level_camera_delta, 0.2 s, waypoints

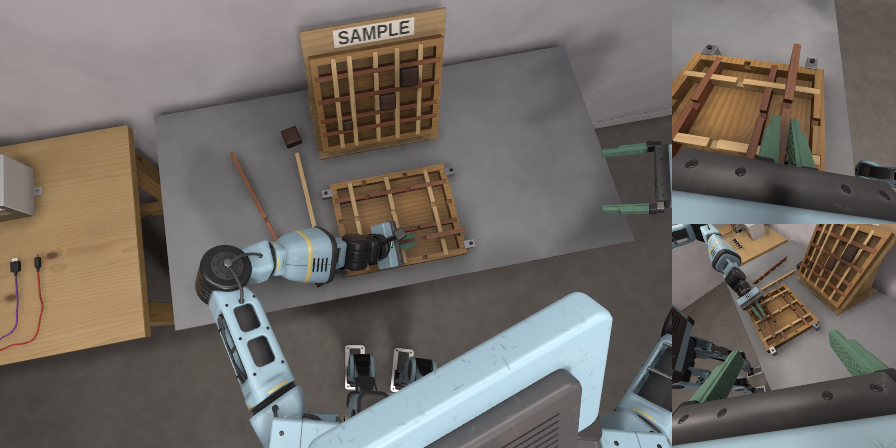R 545 764 263, -81 58 11, 16 3 99, 110. L 201 1051 194, 76 61 24, 20 14 -97, 11. Base. Camera 1113, 0 98 22, 100 0 0

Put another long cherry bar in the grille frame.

R500500500500499500500 L498510500499500504489 B501500500
